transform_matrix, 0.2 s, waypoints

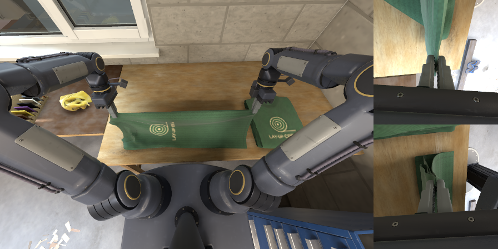R 386 -330 954, -29 0 -96, -96 0 29, 4. L 389 307 953, -29 0 -96, -96 0 29, 5. Base. Head -2 61. Camera 38 -3 1469, 48 -2 -87, -4 -100 0
right matrix: 0.001 -0.957 -0.291 0.386 -1.000 -0.002 0.004 -0.330 -0.004 0.291 -0.957 0.954; gripper: 0.004
left matrix: 0.002 -0.957 -0.289 0.389 -1.000 -0.002 -0.001 0.307 0.000 0.289 -0.957 0.953; gripper: 0.005
base: 0.000 0.000 0.000
head: -0.043 1.063

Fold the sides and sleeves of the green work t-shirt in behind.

right matrix: 0.001 -0.956 -0.292 0.386 -1.000 -0.002 0.003 -0.330 -0.003 0.292 -0.956 0.954; gripper: 0.000
left matrix: 0.002 -0.957 -0.291 0.389 -1.000 -0.002 0.000 0.307 0.000 0.291 -0.957 0.954; gripper: 0.000
